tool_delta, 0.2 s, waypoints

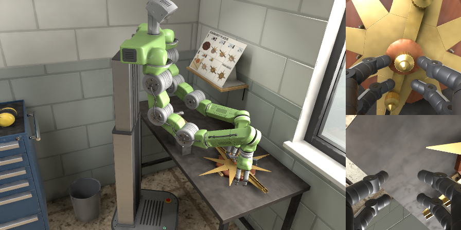R 371 924 1062, 0 100 0, 26 0 96, 38, tips 18 -27 146, 18 27 146, -18 27 147, -18 -26 146. L 401 980 1318, 1 100 0, -77 1 -63, 33, tips 18 25 147, 18 -24 147, -18 -19 145, -18 19 145. Base. Camera 1864, 2 48 88, 100 -5 0

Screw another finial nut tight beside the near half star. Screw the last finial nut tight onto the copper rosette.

R500500500500500500501t500500500i500500500m500500500r500500500 L503509499499500441498t500499500i500499500m500497501r500504501 B500500500
